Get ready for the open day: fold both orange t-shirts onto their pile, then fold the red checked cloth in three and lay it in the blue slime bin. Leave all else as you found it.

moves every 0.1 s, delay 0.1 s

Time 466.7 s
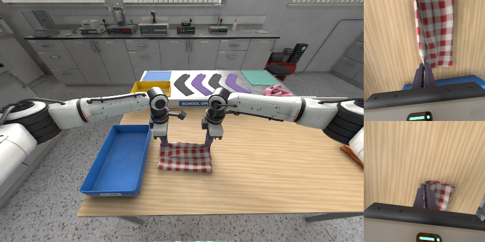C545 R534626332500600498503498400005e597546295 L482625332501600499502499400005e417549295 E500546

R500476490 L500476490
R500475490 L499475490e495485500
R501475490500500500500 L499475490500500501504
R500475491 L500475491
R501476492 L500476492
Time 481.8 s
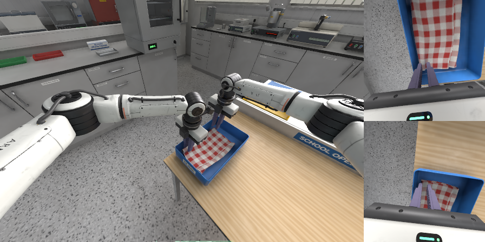C545 R548624362498600503567504426016e590548298 L510624328497600504567505426016e442546301 E500546

R504468495498500498500 L504468495498500498500e499482502
R504467494498500498500 L505467495498500499500
R506468494 L505468494498500499500
R505473494 L505473494
R504480495499500499500 L504480495
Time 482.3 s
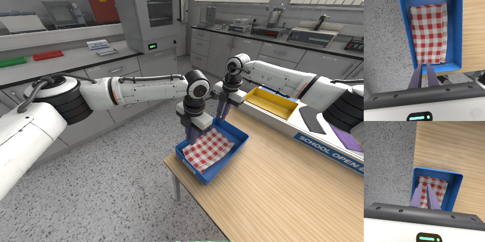C545 R551607359500600501567501426016e593539297 L512607325500600501567500426016e440538301 E500546

R502489498 L502489497
hold
R500500500
hold
R500500498500500500540 L500500500500500500540
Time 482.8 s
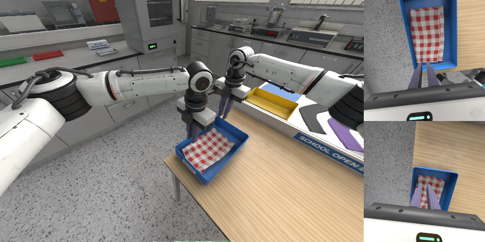C545 R551603358501600500567500426016e594537297 L513603324500600500567500426016e441535301 E500546

R502498492500500500540 L496498498500500500540
R504495484500500500540 L492495495500500500540
R505492478500500501540 L489493493500500500540
R506492475500500501540 L487492493500500500540
R506491472499500500540 L484491492500500500540
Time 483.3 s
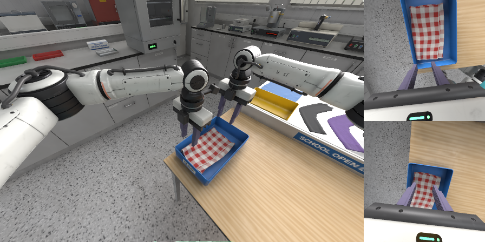C545 R553600351500600501567500426056e601536294 L509600321500600501567500426056e437534301 E500546

R507490468499500500536 L483490491499500500540
R508489465 L482489491499500500540
R508489464 L481489490500500501528e480491496
R508489463 L480488489
R508489462 L480488489
